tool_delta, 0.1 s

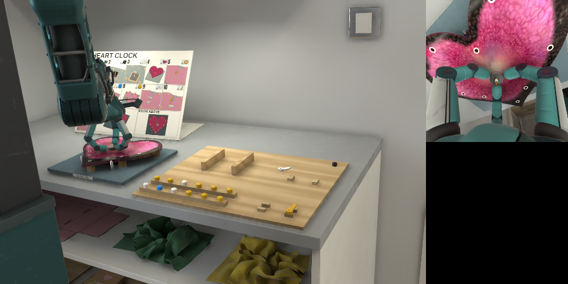R -311 413 1222, 0 100 0, -5 0 -100, 29, tips 0 -23 136, 20 11 136, -20 11 136. Base. Camera 1314, -2 32 95, 100 7 0

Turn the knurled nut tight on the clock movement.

R500500500500500500495t500505500i497498500m503498500 B500500500
